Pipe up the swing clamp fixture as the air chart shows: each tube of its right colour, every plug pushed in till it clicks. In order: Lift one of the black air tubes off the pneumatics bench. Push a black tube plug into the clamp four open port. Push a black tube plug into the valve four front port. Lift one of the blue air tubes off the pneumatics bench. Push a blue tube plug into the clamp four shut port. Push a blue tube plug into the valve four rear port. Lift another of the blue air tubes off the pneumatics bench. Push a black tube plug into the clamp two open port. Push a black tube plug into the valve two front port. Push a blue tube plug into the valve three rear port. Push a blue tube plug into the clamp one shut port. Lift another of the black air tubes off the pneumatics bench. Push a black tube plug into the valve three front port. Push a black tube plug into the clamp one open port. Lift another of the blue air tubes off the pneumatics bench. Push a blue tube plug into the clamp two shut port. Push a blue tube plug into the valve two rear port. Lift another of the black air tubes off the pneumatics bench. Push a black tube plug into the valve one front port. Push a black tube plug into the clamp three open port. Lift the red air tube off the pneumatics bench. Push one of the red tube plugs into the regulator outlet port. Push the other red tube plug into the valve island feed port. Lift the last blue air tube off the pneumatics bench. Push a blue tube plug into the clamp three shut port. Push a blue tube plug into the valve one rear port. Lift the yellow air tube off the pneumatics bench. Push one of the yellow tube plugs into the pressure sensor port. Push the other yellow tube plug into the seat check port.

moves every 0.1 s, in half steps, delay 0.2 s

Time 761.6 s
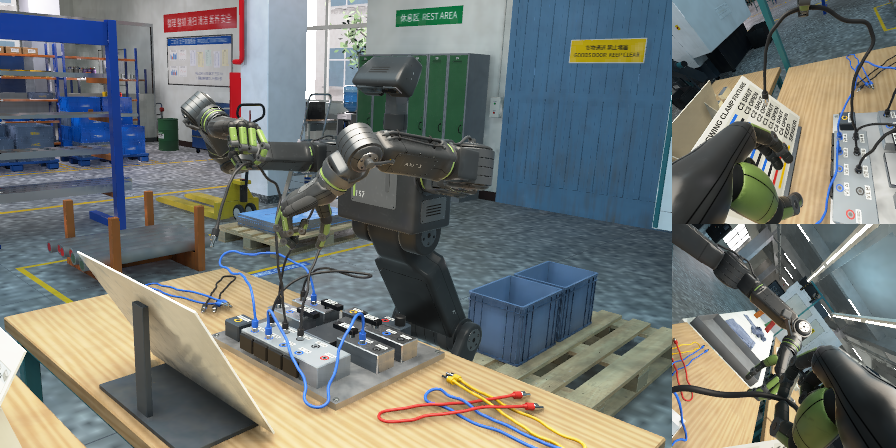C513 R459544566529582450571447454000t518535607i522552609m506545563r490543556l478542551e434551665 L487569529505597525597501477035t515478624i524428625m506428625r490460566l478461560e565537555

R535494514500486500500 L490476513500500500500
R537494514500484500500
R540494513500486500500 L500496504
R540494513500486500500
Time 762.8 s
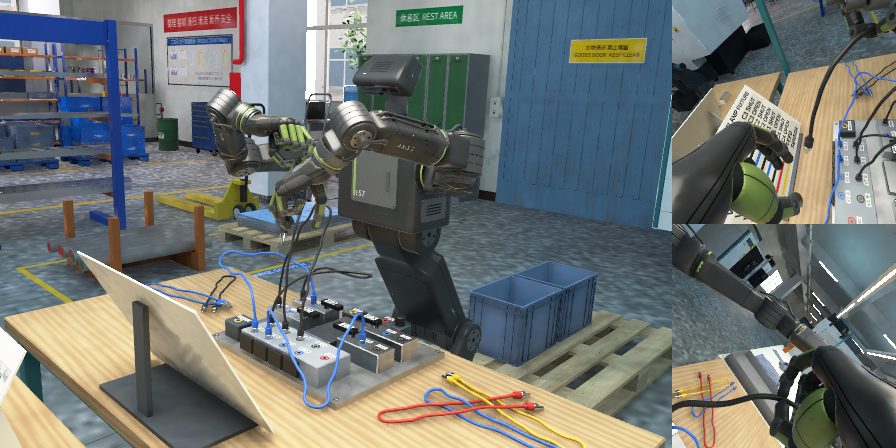C513 R483543571542582461582447476000t518535607i522552609m506545563r490543556l478542551e439551658 L486564531506597525597500476035t515478624i524428625m506428625r490460566l478461560e563534556

R519500505501494498500
R513498505
R507498505500498500500
hold
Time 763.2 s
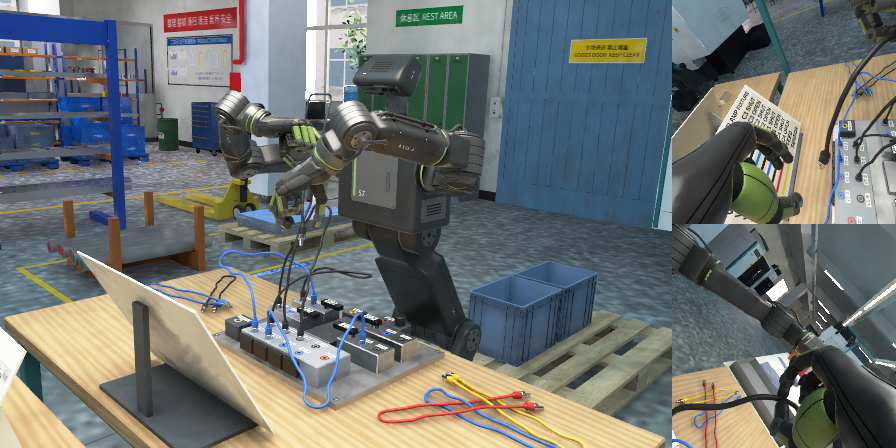C513 R489544571544582463582447481000t518535607i522552609m506545563r490543556l478542551e440552656 L486564531506597525597500476035t515478624i524428625m506428625r490460566l478461560e563534556

hold
hold
hold
hold
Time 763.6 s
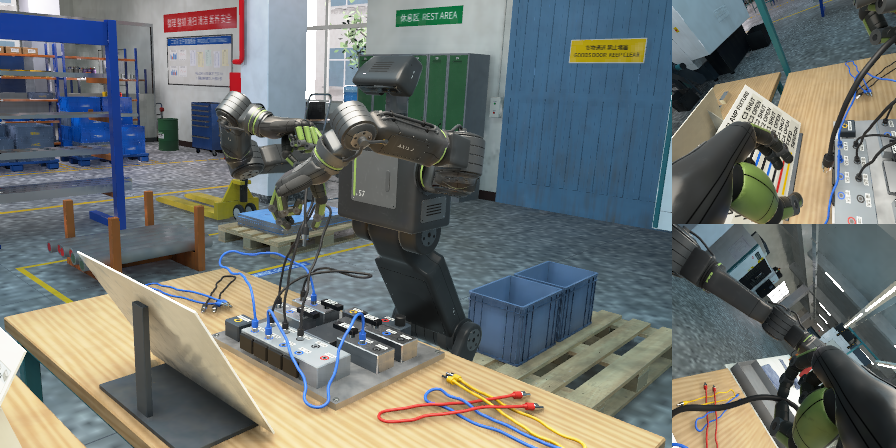C513 R489544572544582464583447481000t518535607i522552609m506545563r490543556l478542551e441552656 L486564531506597525597500476035t515478624i524428625m506428625r490460566l478461560e563534556

hold
hold
hold
hold
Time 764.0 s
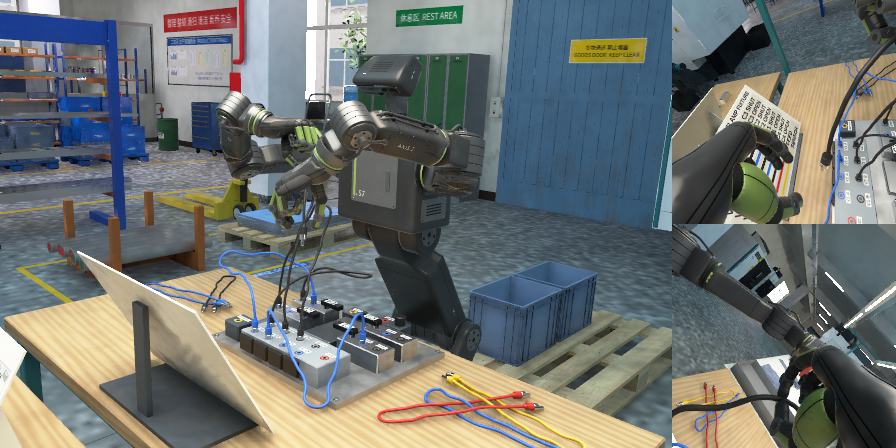C513 R489544572544582464583447481000t518535607i522552609m506545563r490543556l478542551e441552656 L486564531506597525597500476035t515478624i524428625m506428625r490460566l478461560e563534556

L501500524489498502500
L500502543477498504500
L506502552470498506500
L506506552469496507500
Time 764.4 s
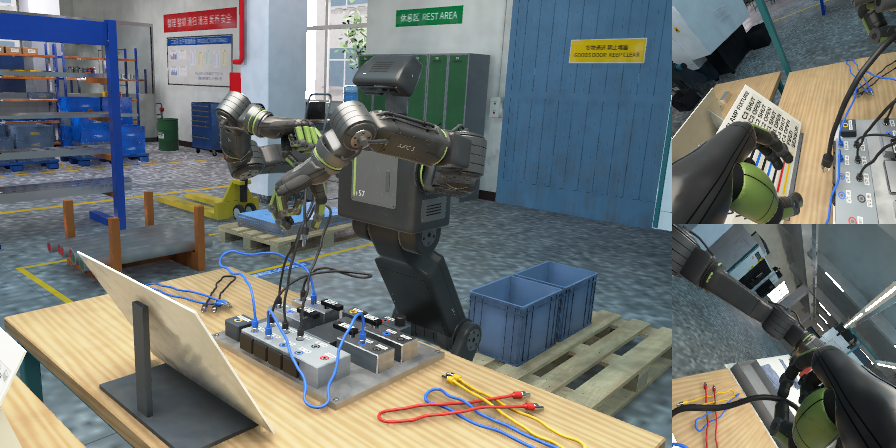C513 R488544571544582464583447481000t518535607i522552609m506545563r490543556l478542551e441552656 L485564533505598519597500477035t515478624i524428625m506428625r490460566l478461560e570533555

L506510550472496506500
L507516543476498506500
L505520532486500503500
L502518522t500499500i500501500
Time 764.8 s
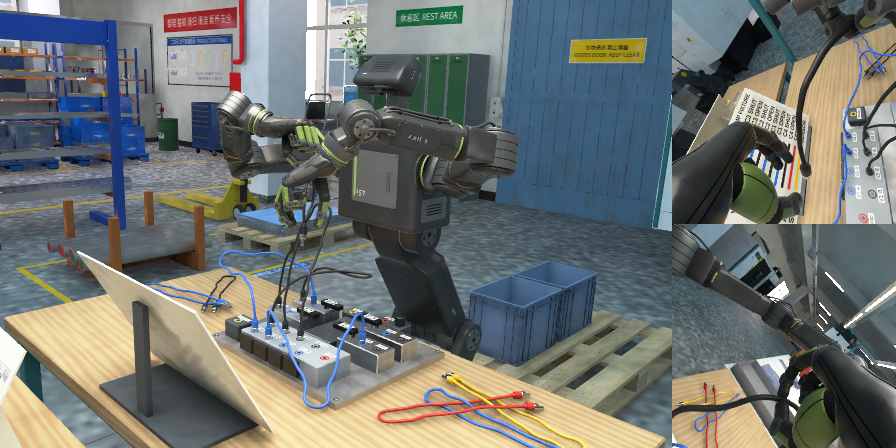C513 R489544572544582463583447481000t518535607i522552609m506545563r490543556l478542551e441552656 L487567543500600497598499480035t515478624i524428625m506428625r490460566l478461560e582532556

L506510511t500494499i500503499m500503499r500500499l500500499
L509502504t500499500i500501500m500501500r500501500
L510498502t500494499i499503499m500503499r500500499
L510498502t500502500i500500501m500500501r500500501l501500500
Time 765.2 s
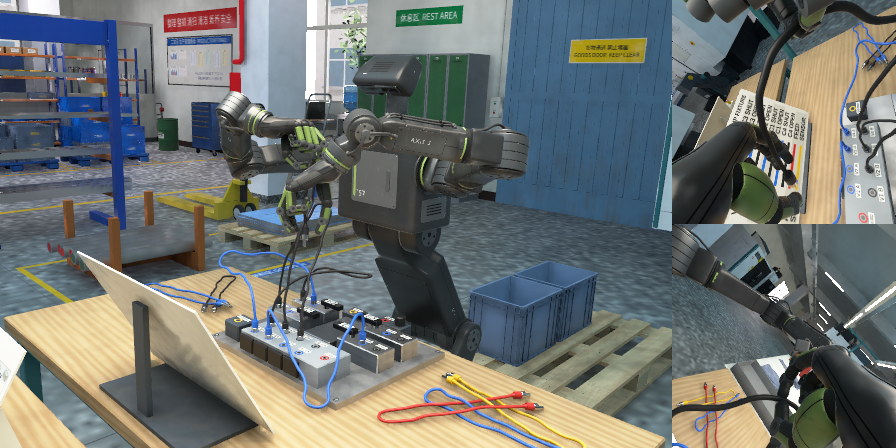C513 R489544571544582464583447481000t518535607i522552609m506545563r490543556l478542551e441552656 L488570545499600493598499480030t515475624i524430625m506430625r490460565l478461559e585533556

L507496503
L506496502t500503501
hold
hold
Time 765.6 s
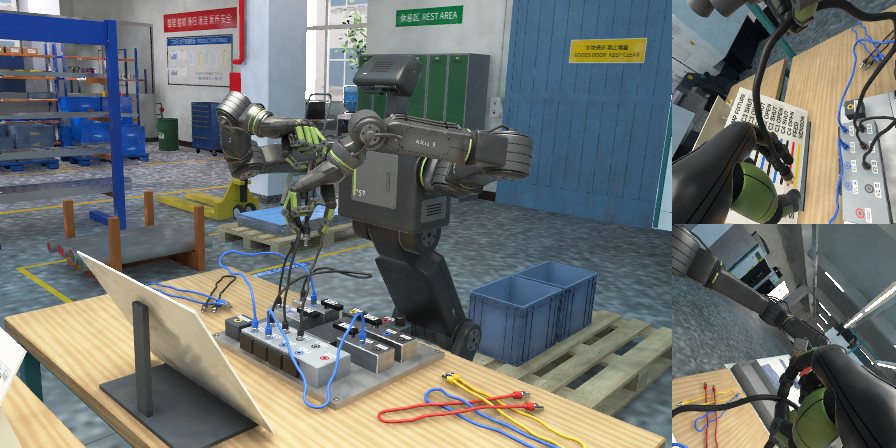C513 R489544572544582464583447481000t518535607i522552609m506545563r490543556l478542551e441552656 L490570545499600493598499480031t515476624i524430626m506430626r490460566l479461559e586534556

L500498504
hold
hold
hold
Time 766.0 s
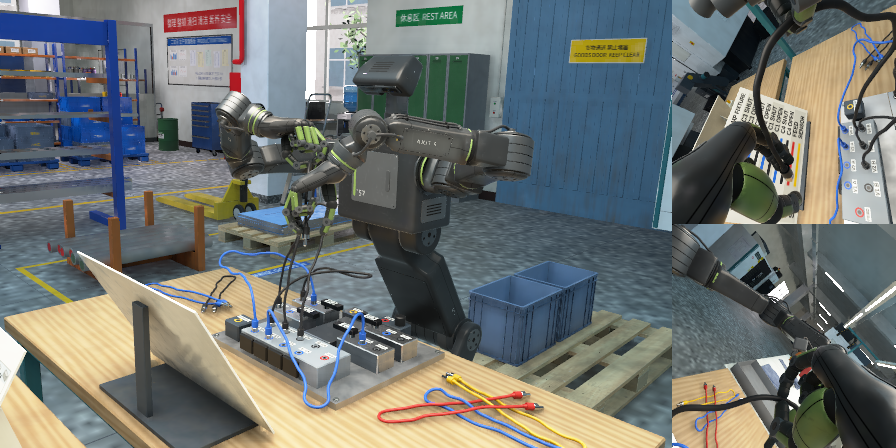C513 R489544572544582464583447481000t518535607i522552609m506545563r490543556l478542551e441552656 L490570545499600493598499480032t515476625i524430626m506430626r490460566l479461559e586534556

hold
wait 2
L497498503t500494500i500507500m500506500
L494498504
L493498506t500494499i500508499m500506499
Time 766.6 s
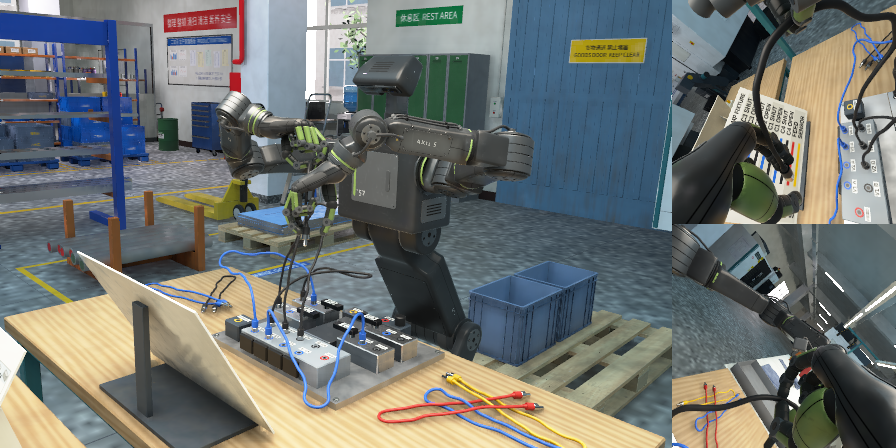C513 R489544572544582464583447481000t518535607i522552609m506545563r490543556l478542551e441552656 L490570545499600493598499480031t515476625i524431626m506430626r490460566l479461559e586534556

L493498506t500495499i500507499m500506499
L494498504t500496500i500506500m500506500
L494498504i500504500m500505500
Lt500497500m500505500
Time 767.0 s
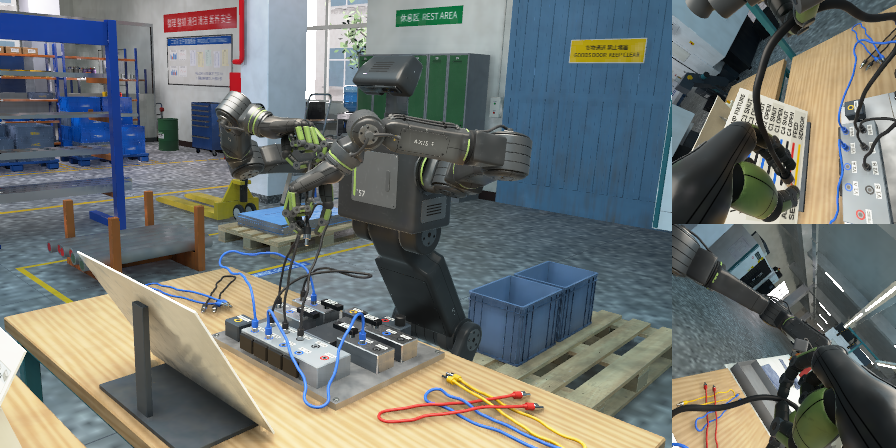C513 R489544572544582464583447481000t518535607i522552609m506545563r490543556l478542551e441552656 L488570545500600494598499480014t515469624i524441625m506438625r490460566l479461559e585534556

L497498503t500496500e495494502
Lt500496499i499503499m500502499r500500499
Lt501490496i499506498m500504497r500500497l500499498
L500496506t501484494i498508497m500507496l500500497
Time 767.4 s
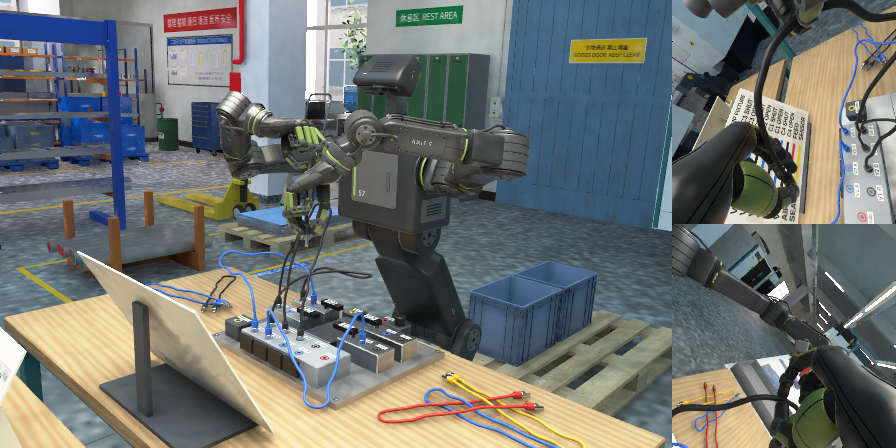C513 R489544571544582464583447481000t518535607i522552609m506545563r490543556l478542551e441552656 L487571545500600493598499480009t515467625i524443625m506442626r490460566l479461559e584533556

Lt501487496i499506498r500500497l501500497
Lt500491497i499504498m500505497r500500497l501500498
Lr500500497l501499498
Lm499505498r500500497l500500498
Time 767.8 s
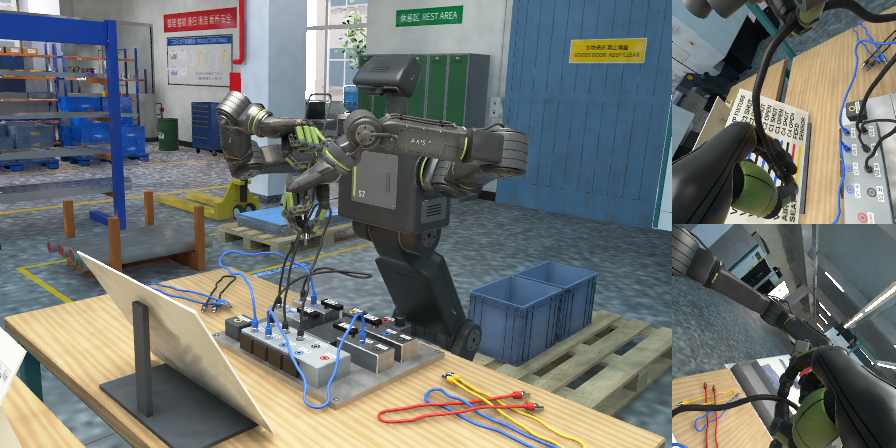C513 R489544572544582464583447481000t518535607i522552609m506545563r490543556l478542551e441552656 L487570546499600493598499480006t515465624i524445625m507442625r490460563l479461556e584533556

Li499504499r500500497l500500498
Ri499493495
Rt499501500i498500499m500499503r500499502l500499501 Lm500506498r500499498l500499498
Rt498490504i495516504m500498507r500498507l501498505
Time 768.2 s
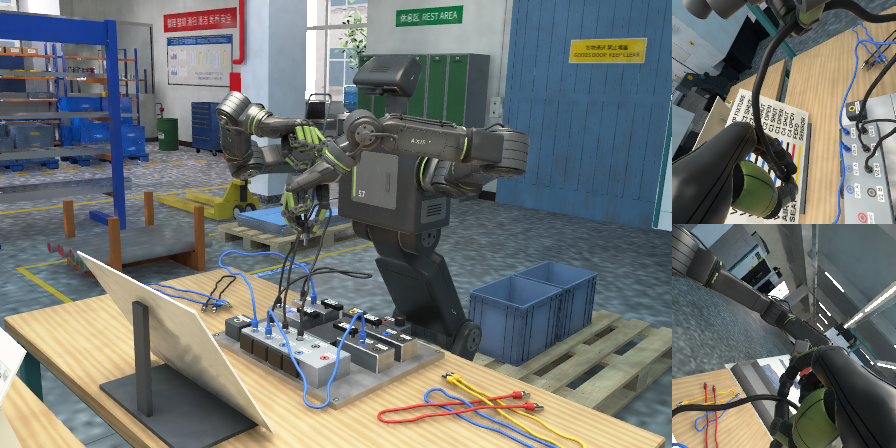C513 R489544572544582464583447481000t518535607i522552609m506545563r490543556l478542551e441552656 L487570546499600493598499480007t515465623i524445625m506442625r490460559l479460554e584533556

Rt497477507i494529506m500499507r500498505
Rt496480505i495527504m500500506r500499503 Lr499499498l500499499
Rt498486502m500500506r500500502l500500502
R500494504t500492503i499509506m500500504
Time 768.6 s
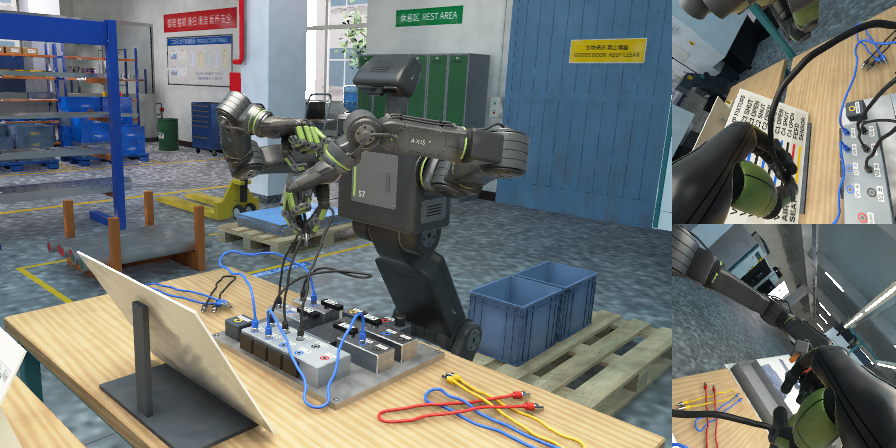C513 R489544572544582464583447481029t515517613i516578614m506543570r490540561l479540556e441552656 L487570546499600493598499480007t515465623i524445625m506442625r490459557l479459552e584533556

R500476504t501491510i500506511r500500502l500500502 Lr500498499l500499499
R500456506t501494510r500500502
R491440518501504503500t502497506i500502504r500500502l500500502e501454503
R481436531503508503500t500500502r500500502e489456522 L505498504
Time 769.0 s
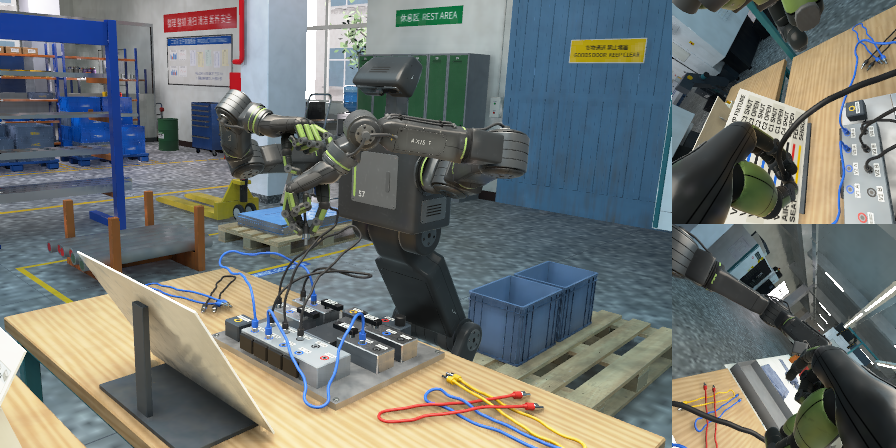C513 R489540572544582464583447481045t515506621i515588623m506543574r490540564l478540558e442549655 L487571546500600493598499480007t515465623i524445625m506442625r490458556l478458551e584533556

R471450547505516504500t500499500e471470542 L521504506502500501500
R464468555509524505500t499498500i500501500l501499501e459478555 L540510507504498501500
R462480558510528506500e458482565 L557516507506496500500
R462490558510528506500e461486567 L571522506511494500500
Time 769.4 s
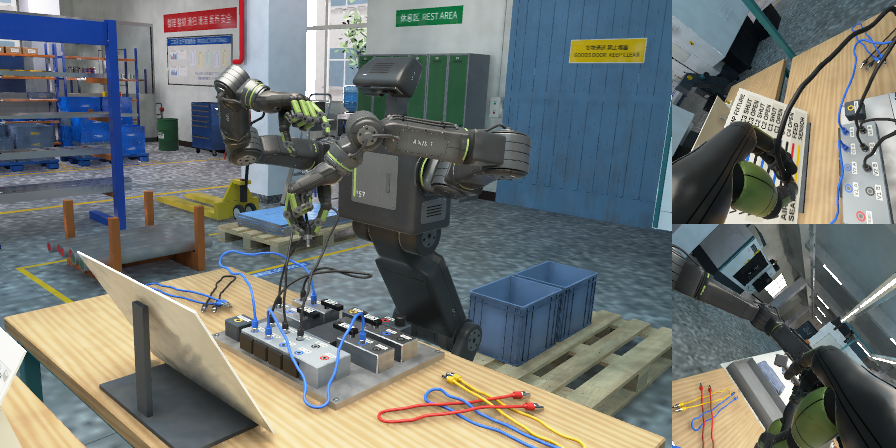C513 R484529579539584462582450472047t515505624i515589625m506543574r490540566l478540559e435541664 L490572546499600494598500480007t515465623i524445625m506442625r490457556l478458551e589534556

R462496558513526505500e467488564 L574528507513492501500
R460498558513526505500e471488564 L572530509513492501500
R460504558511526504500e473488569 L564540512513494501500
R458508559512526502500e477494566 L558548516513494501500i499505498m500506497
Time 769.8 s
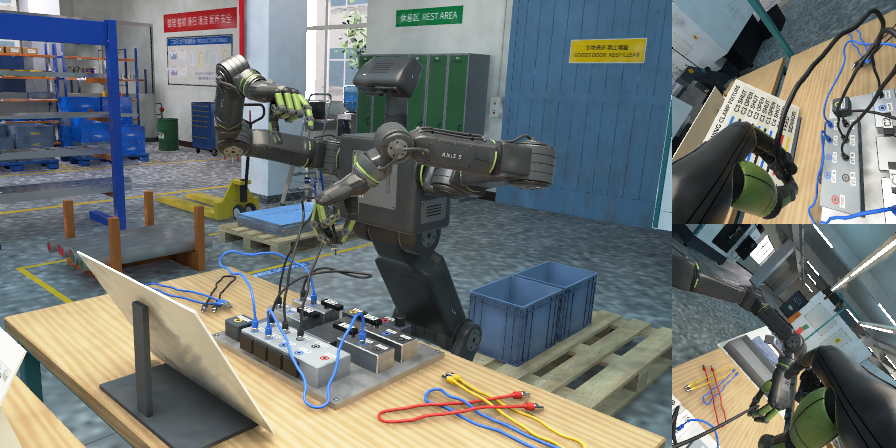C513 R475528591527589463576457451049t515503624i515590625m506543574r490540566l479539560e428538679 L505577547498600502599502485007t515465623i524445625m506442625r490457556l478458551e604541559

R459510557513526501500e481494566 L551554518513492501500
R461514556513526501500e484498563 L544560519513492501500
R463516556513526501500e488500560 L541564520513492501500
R463516556513526501500e491500563 L540564520513492501500
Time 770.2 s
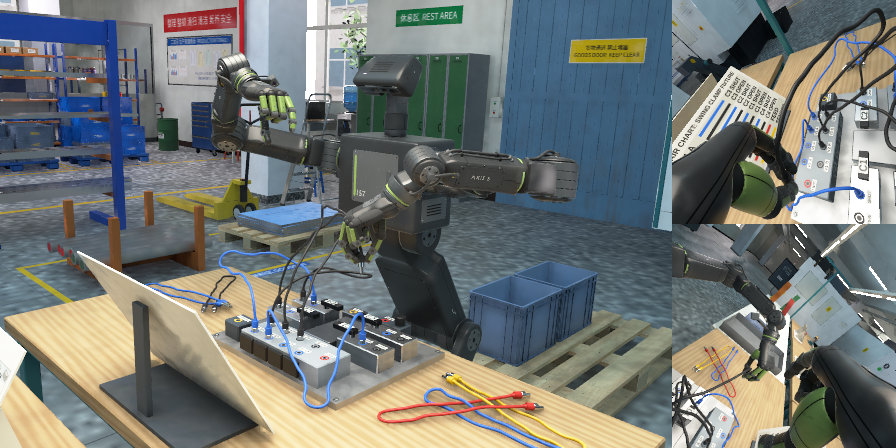C513 R466530603519592466565463433049t515503624i515590625m506543574r490540566l479539560e423537694 L517589550497599511600504491006t515465623i524445625m506442625r490457556l478458551e615548563

R461516556513526501500 L534568517512492502500
R461516556513526499500 L527570519512492502500
R465516551511522498500 L515572517510492502500
R471512542509518499500 L506574513510492502500
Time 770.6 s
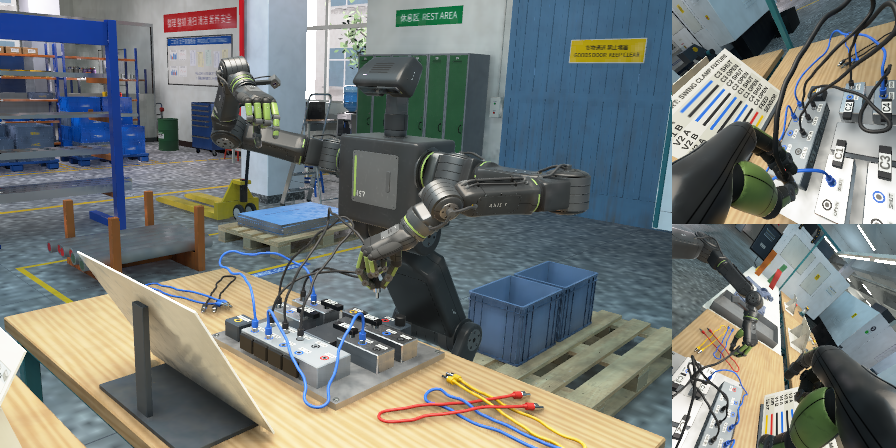C513 R457534614512595472550470419049t515503624i515590625m506543574r490540566l479539560e421538708 L525604554495598520600506497006t515465623i524445625m506442625r490457556l478458551e623554568

R482506525506510500500 L501570509510492502500
L502564505510494502500
R501498503500500500500 L501550503506496502500
L502536501
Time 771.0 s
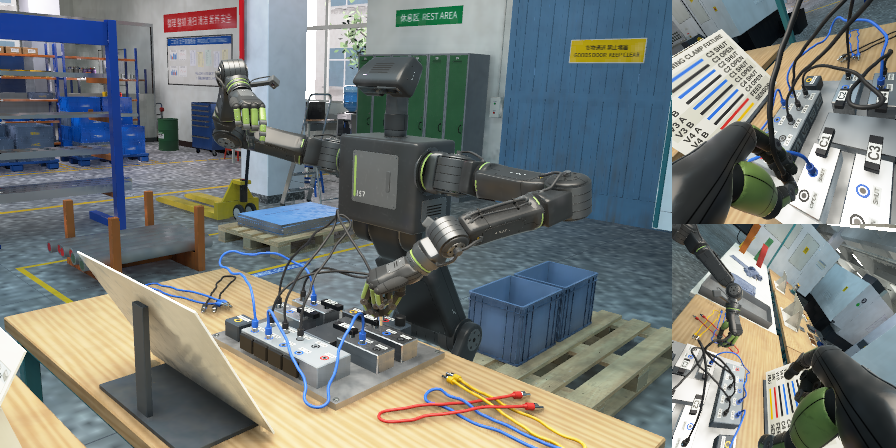C513 R452537622510597476540474412049t515503624i515590625m506543574r490540566l479539560e421539714 L526619557493596528600507504006t515465623i524445625m506442625r490457556l478458551e622556567

L501516503
hold
hold
hold
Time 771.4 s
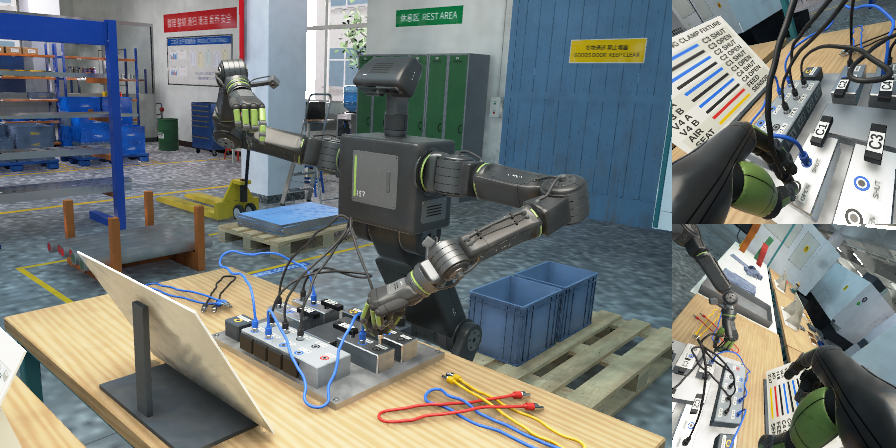C513 R452537622510597476540474412049t515503624i515590625m506543574r490540566l479539560e421539714 L526626557491595530600507505006t515465623i524445625m506442625r490457556l478458551e621557566

hold
hold
L500498500
R502500501 L500496500
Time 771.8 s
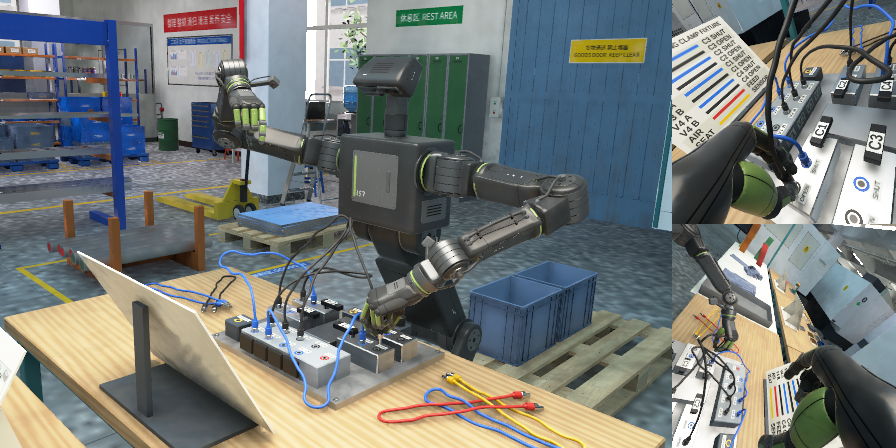C513 R452537622510597476540474412049t515503624i515590625m506543574r490540566l479539560e421539714 L526626557491595530600507505006t515465623i524445625m506442625r490457556l478458551e621557566

hold
hold
hold
hold
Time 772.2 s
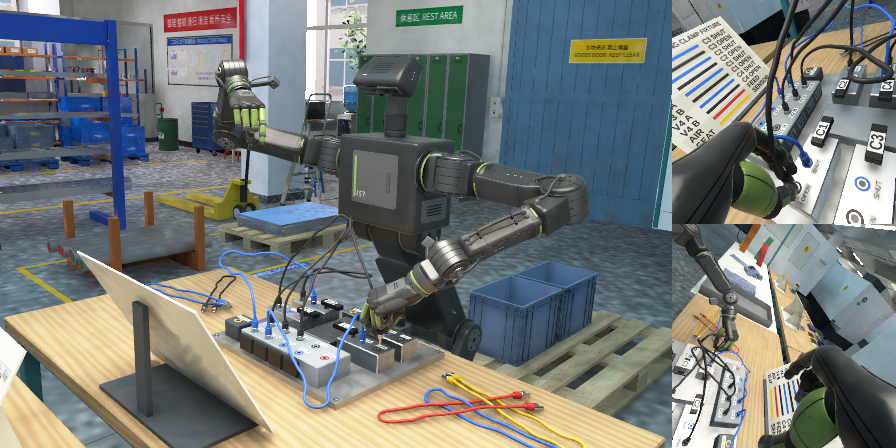C513 R452537621510597476540474412049t515503624i515590625m506543574r490540566l479539560e421539714 L526626556492595530600507505006t515465623i524445625m506442625r490457556l478458551e620557566

L499502502501500503500
L497508501502500505500
L495510502502500505500
L495510502502500505500
L497508503t502491498i499504499
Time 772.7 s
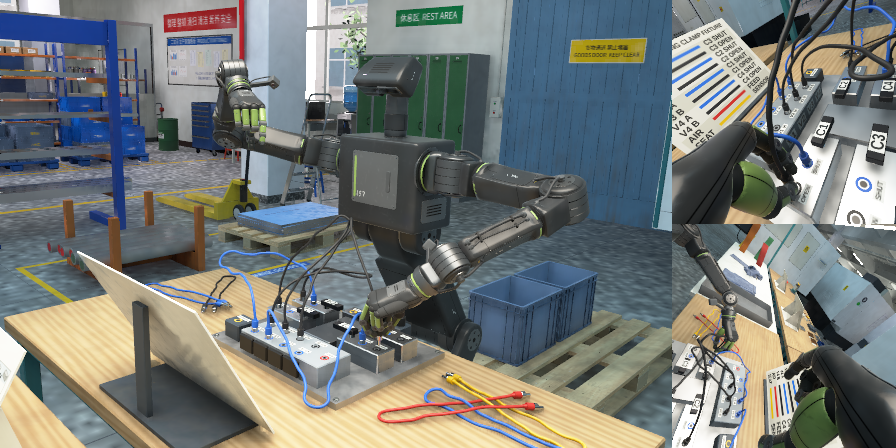C513 R452537621510597476540474412049t515503624i515590625m506543574r490540566l479539560e421539714 L525628556489594531599510505006t515465623i524445625m506442625r490457556l478458551e620557566

L500504504
L501502503
L501504503
L501506503
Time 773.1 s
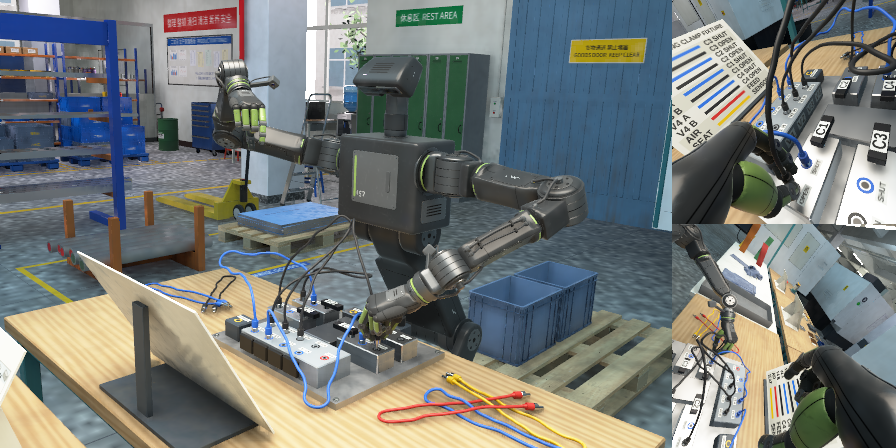C513 R452537621510597476540474412049t515503624i515590625m506543574r490540566l479539560e421539714 L525629556488594532599511505007t516465624i524445625m506442625r490457556l478458551e619557565

L501506503
hold
R499498502 Lt499489496i498506497m499506497
Lt499488496m499507497
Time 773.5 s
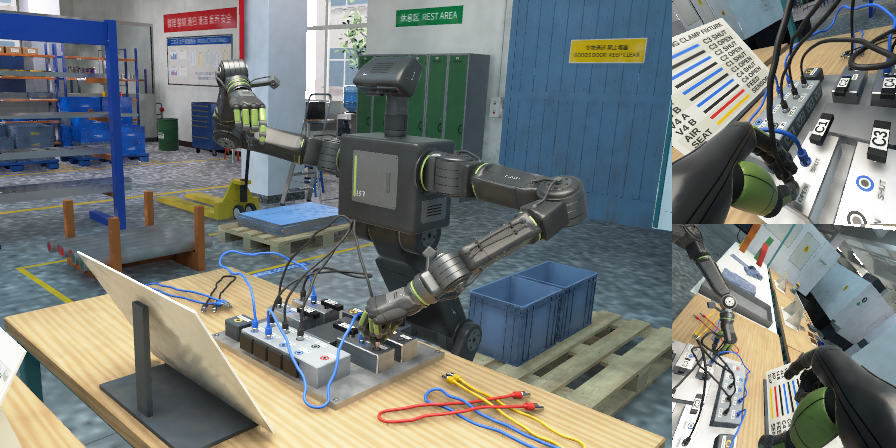C513 R452537621510597476540474412049t515503624i515590625m506543574r490540566l479539560e421539714 L525630557487594532599512505007t517465624i524445625m506443625r490457556l478458551e619558565

Lt500486495i498507497
hold
hold
L501502503m500508497
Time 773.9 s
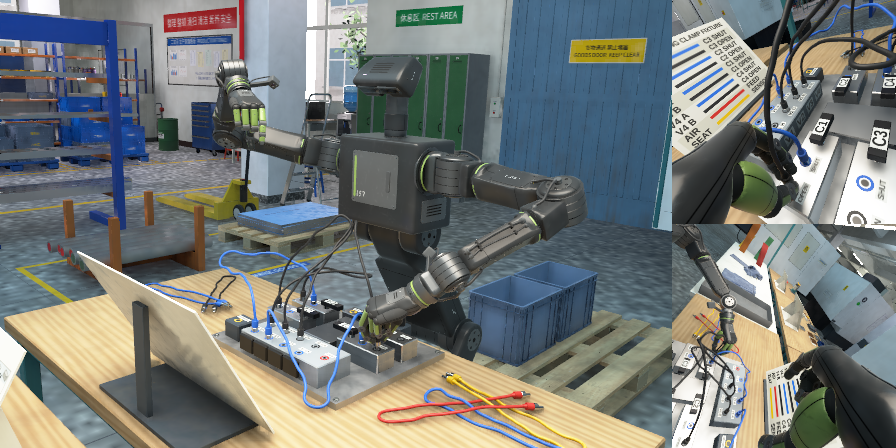C513 R452537621510597476540474412049t515503624i515590625m506543574r490540566l479539560e421539713 L525630557487594532599512505006t516464624i524445625m506443625r490457556l478458551e619558565

L502506501
L502508501
L503510503
Lt499487495
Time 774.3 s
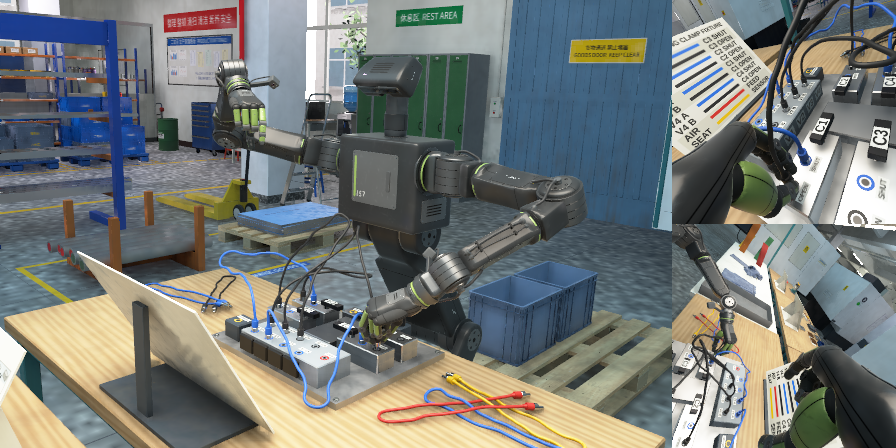C513 R452537621510597476540474412049t515503624i515590625m506543574r490540566l479539560e421539713 L525631556487594531599512505006t516464624i524445625m506443625r490457556l478458551e618558565

L503506503
R501498503
hold
L503504503501500498500
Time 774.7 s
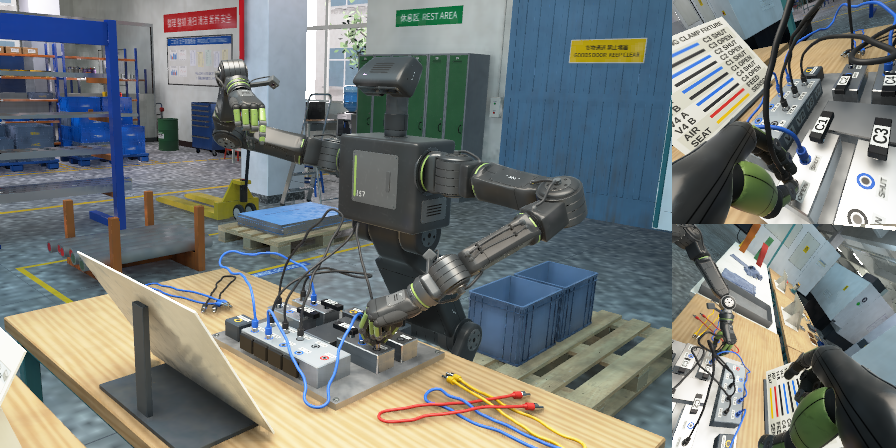C513 R452537621510597476540474412049t515503624i515590625m506543574r490540566l479539560e421539713 L525632556487594531599512505005t516464623i524445625m506443625r490457556l478458551e618558565

hold
L503506503t499482494i498510497m500511495
L503508503t500478491i498512495m500513493
L503510503t500477491
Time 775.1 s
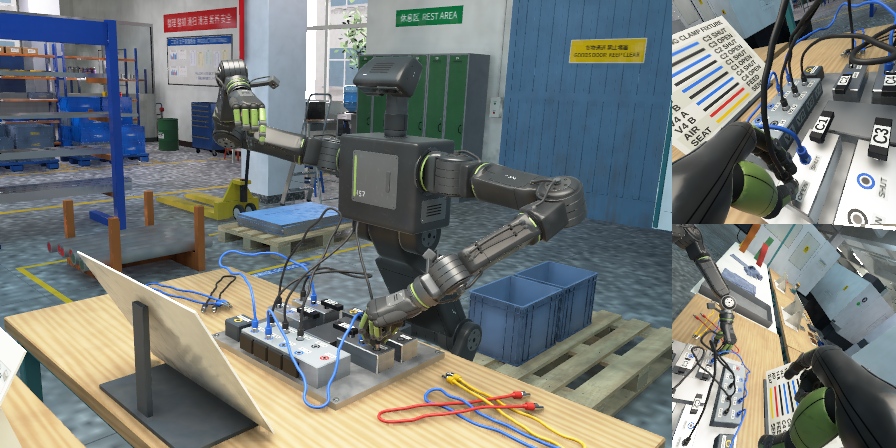C513 R452537621510597476540474412049t515503624i515590625m506543574r490540566l479539560e421539713 L525632556487594532599512506005t516464623i524445625m506443625r490457556l478458551e618558565

L503514503i497511495e492496493
L503514503
L505516504
L505518504
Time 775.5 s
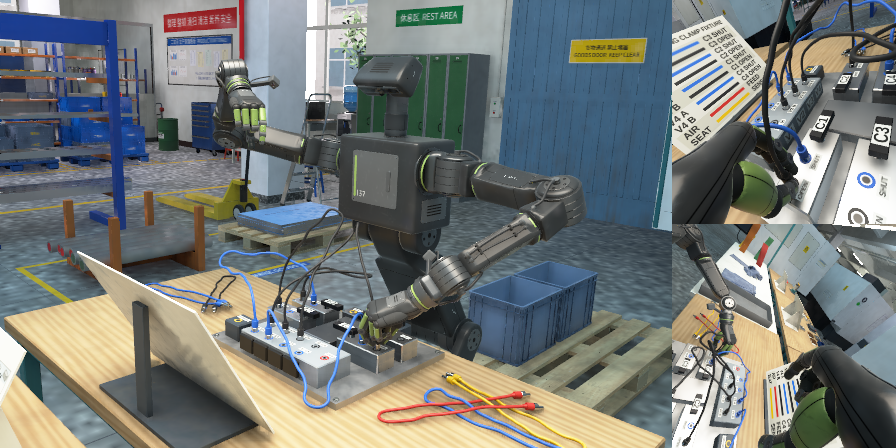C513 R452537621510597476540474412049t515503624i515590625m506543574r490540566l479539560e421538714 L525632556487594532599512505005t516464623i524446625m507443624r490457556l478458551e618557564

L505520504
L505518504
hold
hold
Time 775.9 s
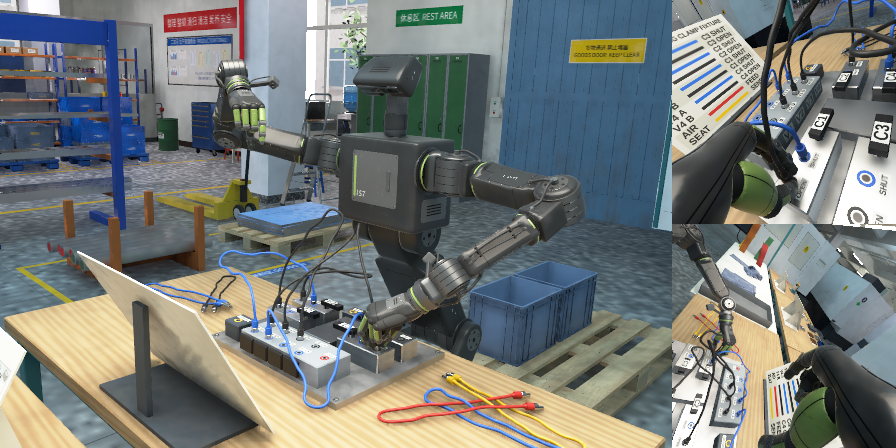C513 R452537622510597476540474412049t515503624i515590625m506543574r490540566l479539560e421539713 L525633556487594532599512505005t516464623i524446625m507442624r490457556l478458551e617557564

hold
R479510505502508501500t500503497i500494492 L506510502
R455522510504514501500t501510490i501488483 L506504502
R436532516504520501500t501511483i501489484 L505502504
R423538517504524501500t501510486i502491491e502514539 L503500503t500483494i498508497m498511496
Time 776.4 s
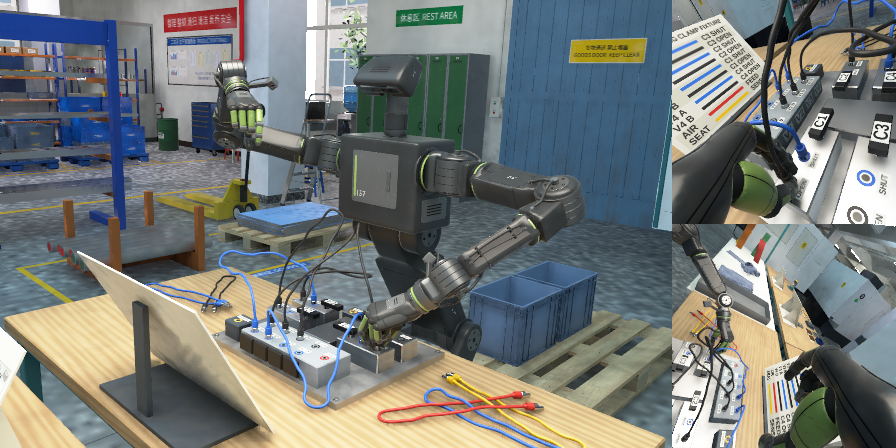C513 R447539623509597477535475410039t516508621i515581616m506543574r490540566l479539560e421540716 L525633556487594532599512505005t516464623i524446625m508442624r490457556l478458551e617557564

R417542521506528502500t500509492i501490498 L505498504t500494498i499503499m499504499
R413544524506528502500t501510498i501493500 L504496501t500501500i500499500m500499500
R415548525506528502500t501510499i501495500 L503476499t500503500i500497500m501497500
R416552528506528502500t500501500i500499500 L503452493t500505500i500496499m501496499
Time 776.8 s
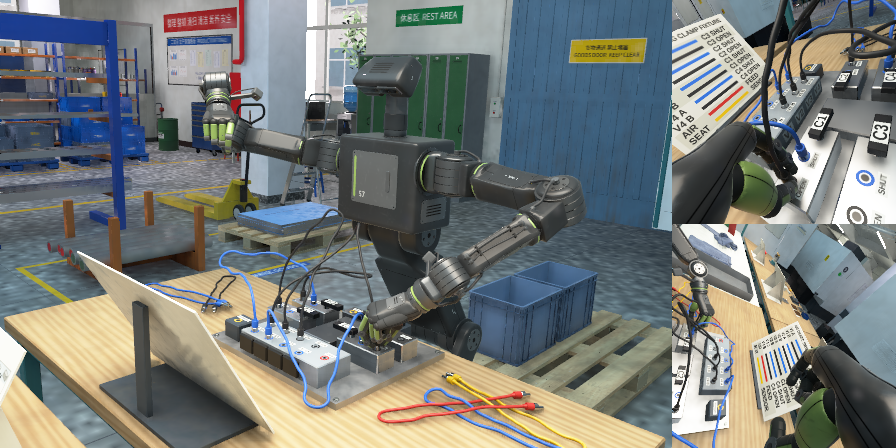C513 R429549627504598479517479404020t517522607i517569608m506543574r490540566l479539560e422544725 L525633556488594532599511505007t516464624i524444625m507441625r490457556l478458551e618557565

R421554532506530500500t499498499i500497499m500500499r500500499l500500498 L502432477t500513500i501486499m500488499r500502504l500502503
R426558536506530500500t500500499i500498500m500500501r500500501l500500499 L502422462t500510500i500487500m499491500r500501504l500501503
R430564537506528500500t500503500m500500501r500500501l500500501 L502416449499500497500t500507501i498489500m499494501r500502507l501502506
R434566539506528500500t501504500r500500501l500500501e510512534 L508416447498500495500i499497501l501501503
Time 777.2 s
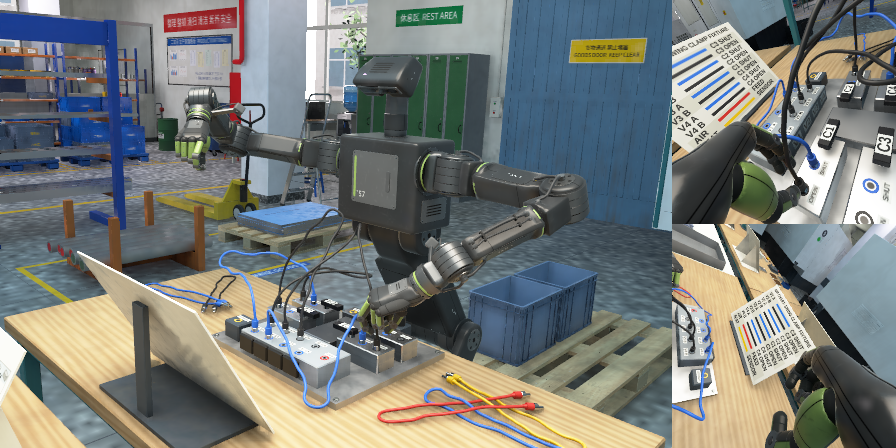C513 R411561633500599484495484401016t517524606i517567607m506543574r490540566l479539559e423549732 L526620551488594531599511505029t516475624i525432625m507430624r490458559l478459553e620556566

R439570541506528500500t500501500i500497500m500500499r500500499 L512416447498498495500i499500501r500500504l501502503
R444570545506528500500t500501500i500499500m500500499r500500499 L516414448497498497500r500500502l500501503
R450574547506528500500i500498499 L517414451497500497500r500500502l500500502e487476495
R453576548504528500500i500501500 L514412452497500497500l500500502
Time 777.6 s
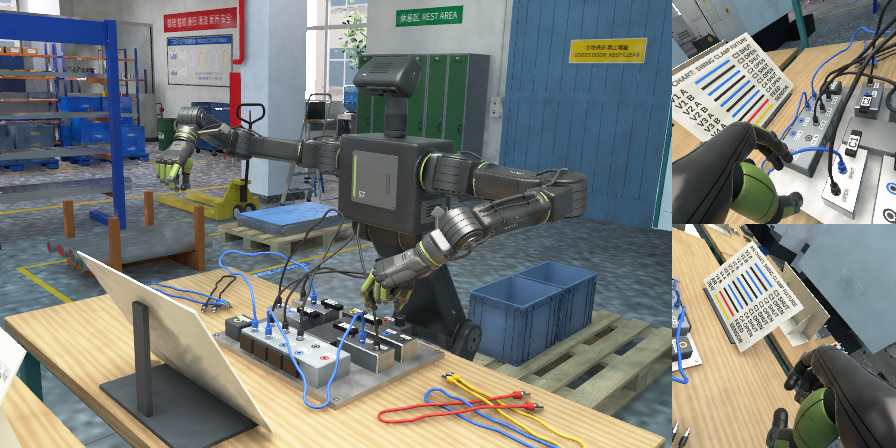C513 R397577642497599489475489404012t517527606i518565608m506543574r490540566l478539560e425552740 L528602539490595529599508506034t515477625i523429626m507429625r490459564l479461558e620554566

R453578548505528498500m500500501 L502410456498500495500r500500501
R453578548505530498500 L487410461498500495500
R456578547505530498500 L473410466497498497500
R459582544505528498500 L462410470497498497500
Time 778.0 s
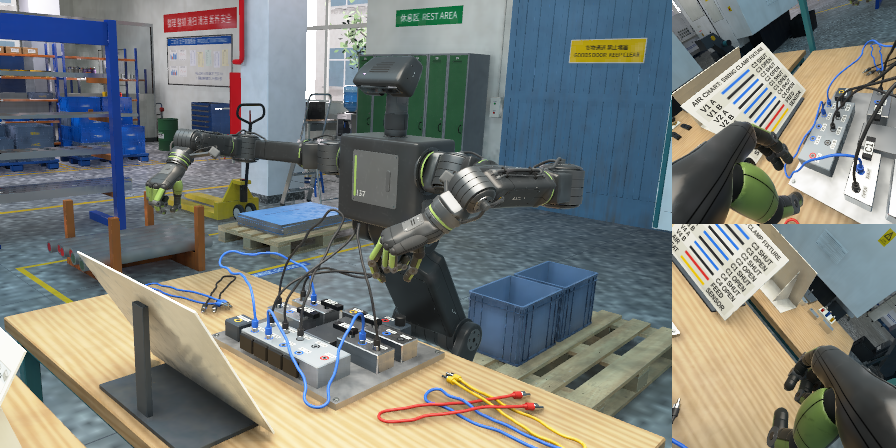C513 R386594652497600494454493411012t517528606i518566608m506543574r490540566l478539560e428556746 L529583529493596528600505506033t515477625i523429626m507429625r490459566l478461559e613548562

R463584541505528498500 L454412474498500495500e431452480
R466586538505528498500 L451414477498500495500e425446484
R472590534503526497500 L454422480497500497500
R478592528503522497500 L459430484497498497500
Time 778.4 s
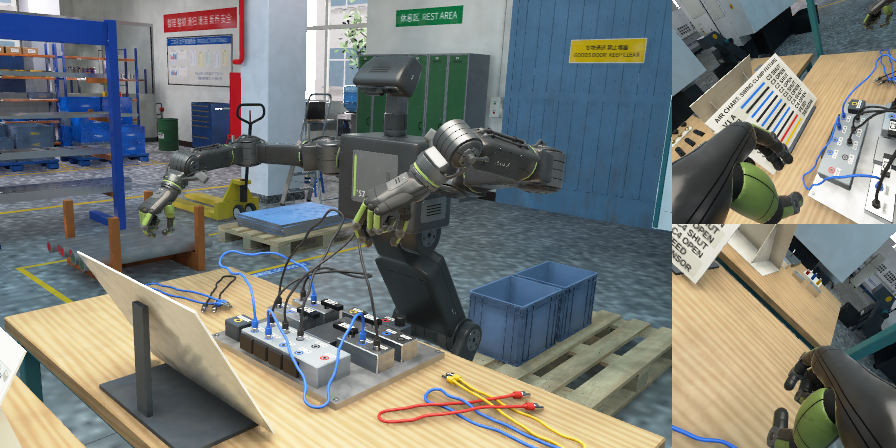C513 R377615662499600499434498425012t517528606i518566608m506543575r490540566l478539560e429559748 L518562522496597526600502507033t515477625i523429626m507429625r490459566l478461559e599538558

R486584520503512499500 L466442487497498497500
R493572512 L476454489
R499556508 L490474494498500499500
R500540506499502502500
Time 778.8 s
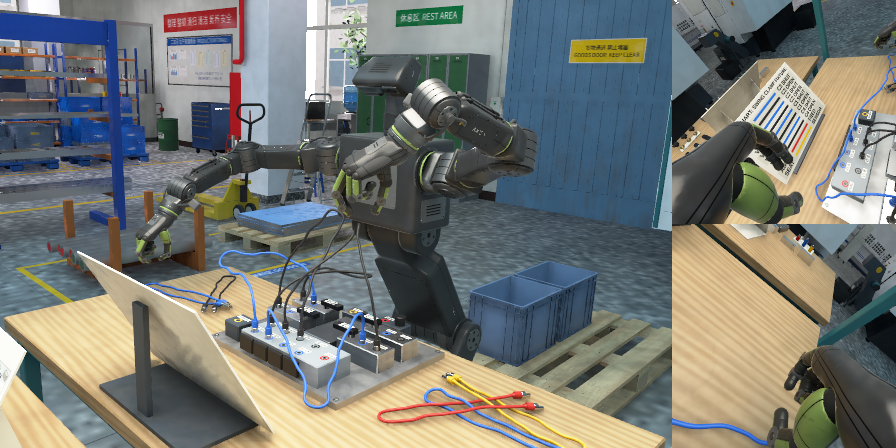C513 R373633666501600500429500430012t517528606i518566608m506543575r490540566l478539560e429563746 L511551519498597525600500508033t515477625i523429626m507429625r490459566l478461559e586531557

R501520503
hold
hold
hold
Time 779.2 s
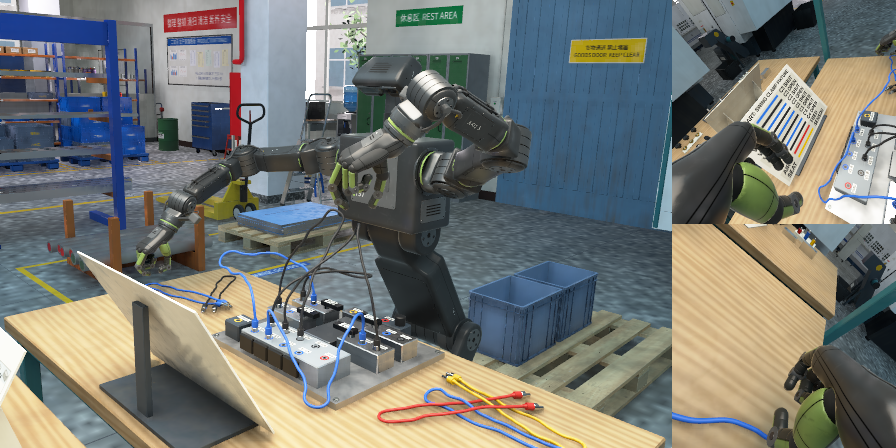C513 R373638667500600500428500430012t517528606i518566608m506543575r490540566l478539560e428565746 L511551519498597524600500508033t515477625i523429626m507429625r490459566l478461559e585530557

hold
hold
hold
R504496501 L504500501
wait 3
L502498501 B496498500
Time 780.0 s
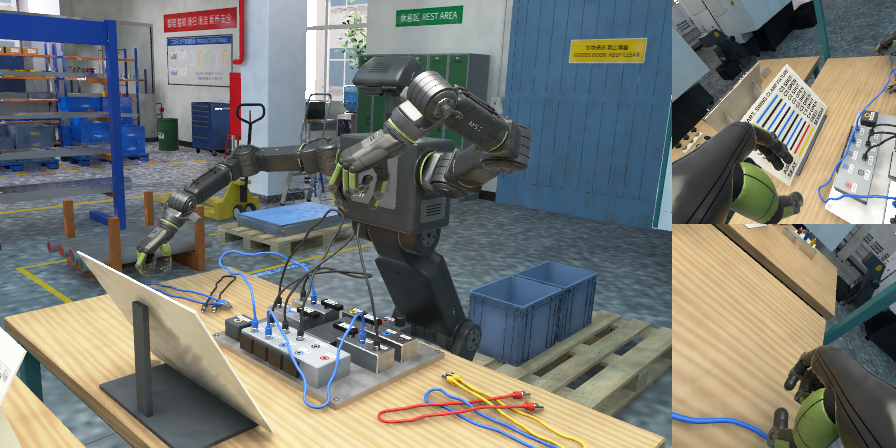C513 R373637667500600500428500430012t517528606i518566608m506543575r490540566l478539560e429565746 L511551519498597524600500508033t515477625i523429626m507429625r490459566l478461559e586530557

B485494499
R503496503 B474490499
B471488499
R505494510 B478491500
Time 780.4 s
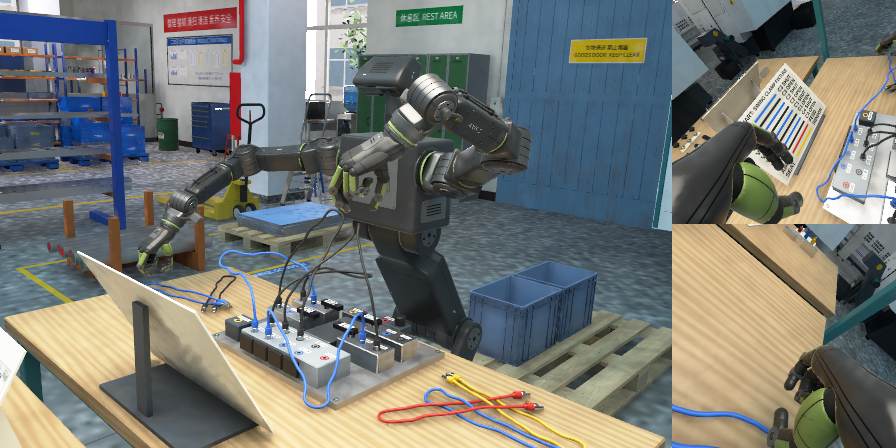C513 R375638671500600500428500431012t517528606i518566608m506543575r490540566l478539560e431565752 L513552523498597525600500507033t515477625i523429626m507429625r490459566l478461559e588530563

hold
hold
hold
hold
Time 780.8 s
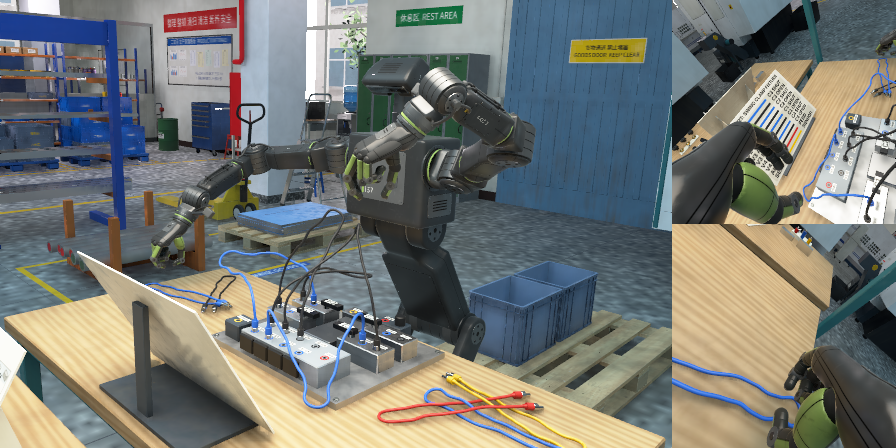C513 R378637679500600500428500431012t517528606i518566608m506543575r490540566l478539560e434565757 L516551531498597524600500507033t515477625i523429626m507429625r490459566l478461559e590530568

hold
hold
hold
hold
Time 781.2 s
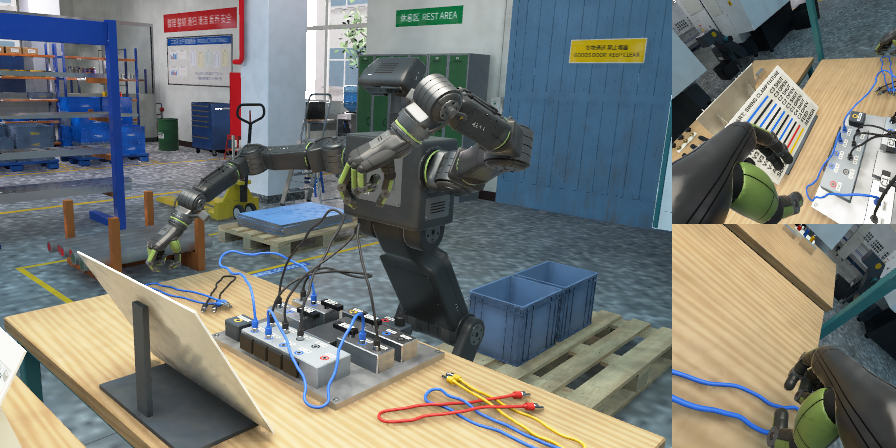C513 R378637678500600500428500431012t517528606i518566608m506543575r490540566l478539560e434565757 L516551530498597524600500507033t515477625i523429626m507429625r490459566l478461559e590530568

hold
hold
R497518492 L502498501
R494536489
